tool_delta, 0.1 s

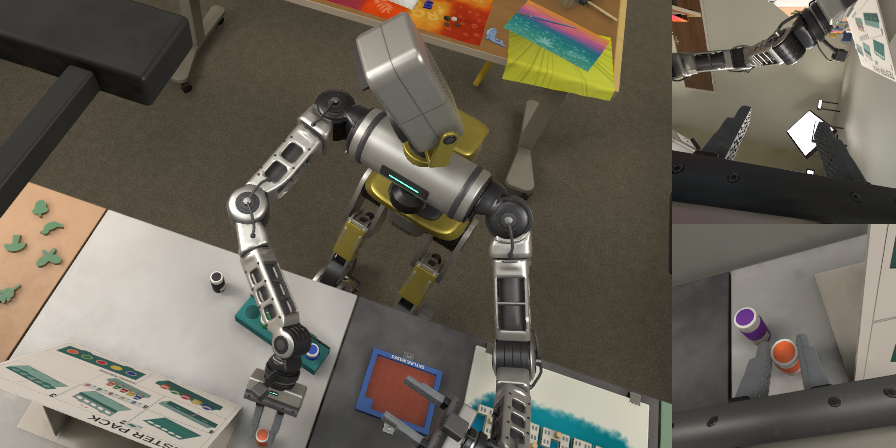R -53 1178 188, -24 66 -71, -95 0 33, 28. L 192 968 213, -83 1 56, -56 -18 -81, 70. Base. Camera 1240, 7 86 50, 100 -8 0

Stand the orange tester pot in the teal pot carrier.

R512500490503500497496 L500500500
